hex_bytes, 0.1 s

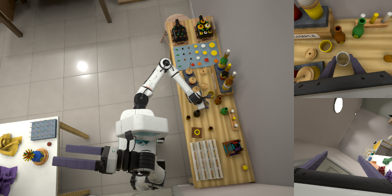R -329 671 62, -97 -24 8, -20 91 36, 128. L 290 1658 523, 44 89 10, 23 0 -97, 54. Base. Camera 1694, -10 94 33, 99 10 0

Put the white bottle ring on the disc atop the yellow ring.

80080080080080080000086E7FA710800800800A87800800800
